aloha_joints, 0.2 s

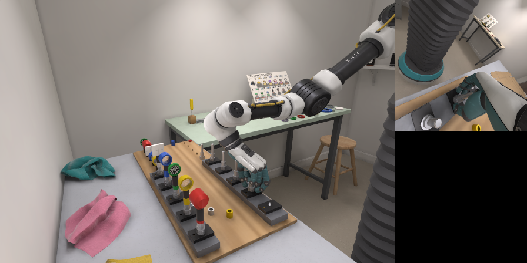R joints 37 31 53 58 -111 -114, 441 -409 64, 0 0 -100, -23 97 0, 25, tips 16 27 124, 23 67 125, 6 67 125, -10 40 66, -21 40 59. Torso joints 442. Base. Camera 979 -102 459, -67 -66 -34, -69 72 -4
[0.642, 0.533, 0.925, 1.004, -1.936, -1.992, 0.27, 0.016, 0.027, 0.124, 0.023, 0.067, 0.125, 0.006, 0.067, 0.125, -0.010, 0.040, 0.066, -0.021, 0.040, 0.059, 0.442, 0.000, 0.000, 0.000]

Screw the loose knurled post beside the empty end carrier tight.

[0.643, 0.531, 0.925, 0.999, -1.935, -1.988, 0.26, 0.015, 0.027, 0.124, 0.023, 0.067, 0.125, 0.006, 0.067, 0.125, -0.010, 0.040, 0.066, -0.021, 0.040, 0.059, 0.442, 0.000, 0.000, 0.000]
